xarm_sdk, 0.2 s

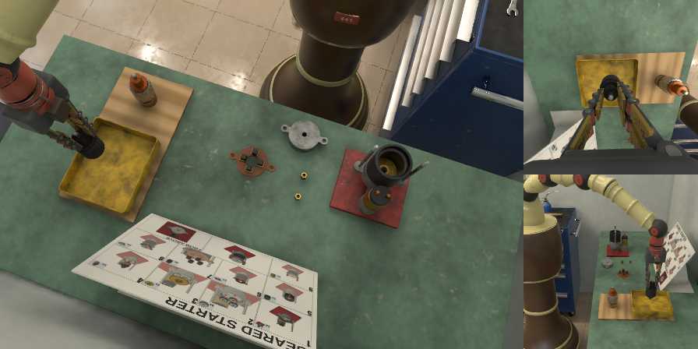R 674 -501 1020, 0 0 -100, -100 9 0, 27. Base. Camera 871 -75 1741, -27 -5 -96, -23 97 1
arm.set_servo_cartesian([673.5, -500.5, 1020.2, -179.9, -0.2, -95.2])
arm.set_gripper_position(171)
base.move(0.0, 0.0, 0.0)

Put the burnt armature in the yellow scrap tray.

arm.set_servo_cartesian([674.5, -503.3, 1001.2, -180.0, -5.5, -95.2])
arm.set_gripper_position(0)
base.move(0.2, 0.0, 0.0)
